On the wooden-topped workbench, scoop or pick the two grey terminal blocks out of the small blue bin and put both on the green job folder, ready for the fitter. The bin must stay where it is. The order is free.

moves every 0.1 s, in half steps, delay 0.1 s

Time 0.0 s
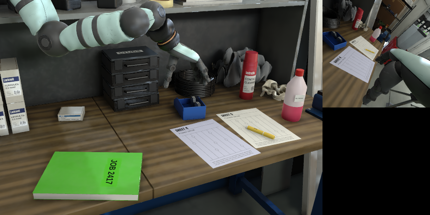C525 R517588487500600500591500541096t515488623i526605624m505606625r484606622l460602603e427553476

hold
Rm500498500
Rm500481499r501490501l500498501
Rm500456485r504458494l505476507
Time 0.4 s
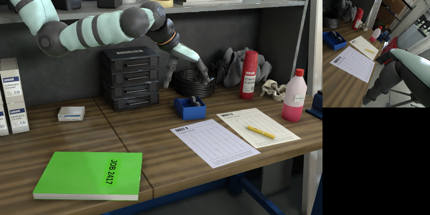C525 R517588487500600500591500541096t515488623i526605624m505601625r484604622l460602603e427553476

Rm500445462r505437467l511447495
Ri500499500m500459456r503449447l512440467
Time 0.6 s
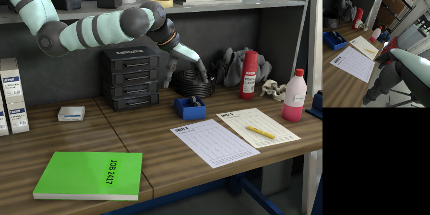C525 R517588487500600500591500541080t515488623i526605624m505561609r488562613l466574610e427553476

Rm500483469r501478457l507462454
Rm500496487r500496479l501490466
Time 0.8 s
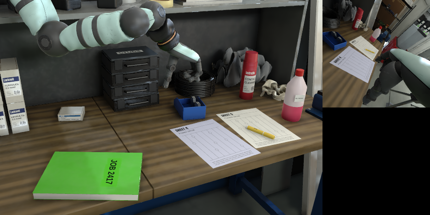C525 R517588487500600500591500541071t515488623i526604625m505544581r489539574l474537576e427553476

Ri500501500m500499494r500499493l499502485
Rm500500496r500500495l500501494
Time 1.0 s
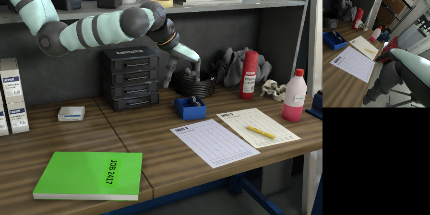C525 R517588487500600500591500541072t515488623i526605624m505544577r489539569l473538563e427553476

Rm500500497l500500496 B504497500
B515490500
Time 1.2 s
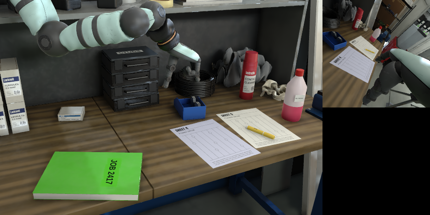C525 R517588487500600500591500541072t515488623i526605624m505544575r489539566l473538560e427553476

B528481500
B537476500
